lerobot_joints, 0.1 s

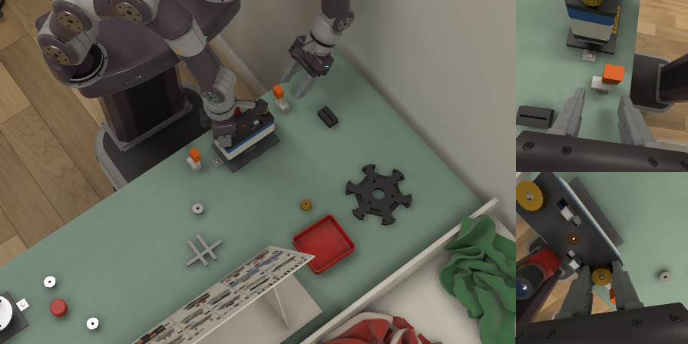R joints -33 25 21 112 0 23 149, 344 -2 110, 0 0 -100, 90 -44 0, 29. L joints 32 25 42 107 52 36 8, 308 222 60, 1 -54 -84, -100 -1 0, 46. Torso joints 676. Base. Camera 1168 -433 1833, -37 23 -90, 58 81 -3
{"right_j1.pos": -33.4, "right_j2.pos": 24.7, "right_j3.pos": 20.6, "right_j4.pos": 112.2, "right_j5.pos": 0.1, "right_j6.pos": 22.7, "right_j7.pos": 149.2, "right_grip.pos": 31, "left_j1.pos": 32.0, "left_j2.pos": 25.0, "left_j3.pos": 41.8, "left_j4.pos": 107.5, "left_j5.pos": 52.4, "left_j6.pos": 36.1, "left_j7.pos": 7.9, "left_grip.pos": 49, "t1.pos": 676.2, "forward.pos": 0.0, "left.pos": 0.0, "turn_left.pos": 0.0}

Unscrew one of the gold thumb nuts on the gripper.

{"right_j1.pos": -33.3, "right_j2.pos": 24.6, "right_j3.pos": 20.8, "right_j4.pos": 112.0, "right_j5.pos": 0.2, "right_j6.pos": 22.9, "right_j7.pos": 155.1, "right_grip.pos": 21, "left_j1.pos": 32.0, "left_j2.pos": 25.0, "left_j3.pos": 41.8, "left_j4.pos": 107.5, "left_j5.pos": 52.4, "left_j6.pos": 36.1, "left_j7.pos": 7.9, "left_grip.pos": 49, "t1.pos": 676.2, "forward.pos": 0.0, "left.pos": 0.0, "turn_left.pos": 0.0}
